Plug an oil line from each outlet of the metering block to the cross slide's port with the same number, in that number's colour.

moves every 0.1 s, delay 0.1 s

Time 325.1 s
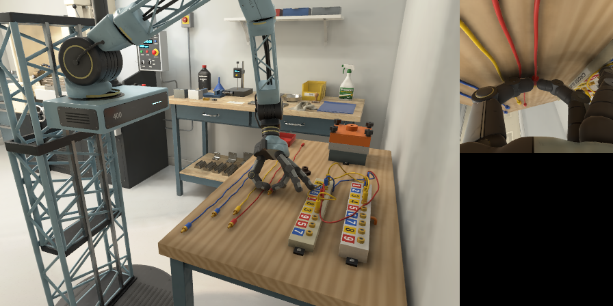C521 R535614472499583444587473459005t500483659i530616664m500511662r470597675e504452472

R500483500t500517490i500492505m500473481r500496501
R500482500t500513492i500492505m500478485r500493503
R500484500t500510494i500492505m500483489r500496502
R500491499i500492505r500499501
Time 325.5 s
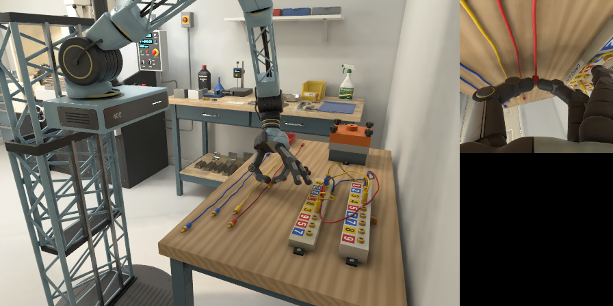C521 R534606472499583444587474459004t500483659i530607670m500511662r470591677e500446471

R500497500i500492504r500502499
Ri500492504r500503499
R500500500
Ri500496502r500502499
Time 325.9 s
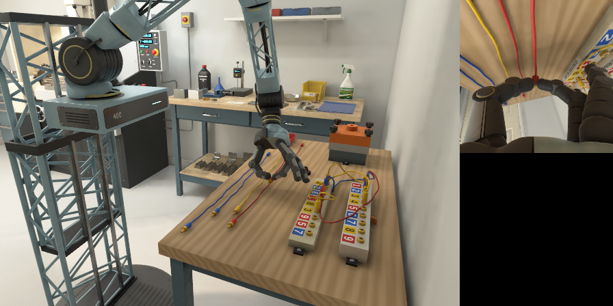C521 R535605472499583444587474459004t500483659i530597675m500511662r470593677e499445471

R500499499
R500492499502501500500
R501484498504501499500
R504476495507501498500
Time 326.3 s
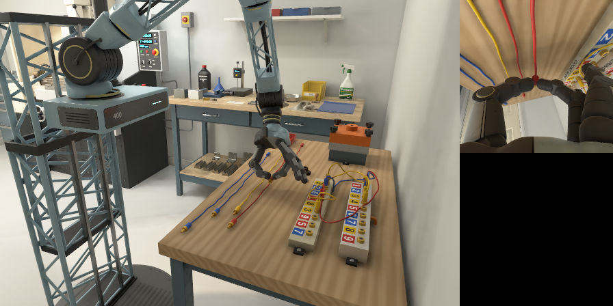C521 R535603472498584445587474458004t500483659i530595676m500511662r470594676e497442469

R508471493510502497500
R511466491513503496500t500512493m500480487
R513465488515504494500t500514492m500478485
R515467486516505493500t500516490m500475482
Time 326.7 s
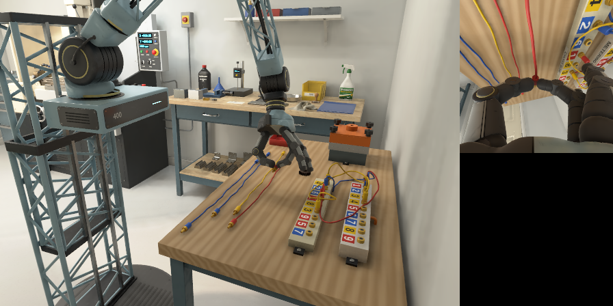C521 R538592470501590456585476453004t500483659i530595676m500511662r470594676e487433461

R516470486517505493500t500517489m500473480
R516473485517505493500t500519488m500470478
R517476485516505492500t500520487m500469477
R518480485516505491500
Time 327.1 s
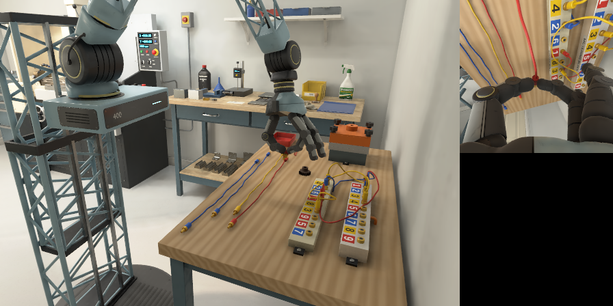C521 R545577463509598481578481441004t500484659i530595676m500511662r470594676e468423442

R519482485516506490500m500469476
R519485483516506490500
R520488483515505490500e477509461
R521491483515506489500e480513461
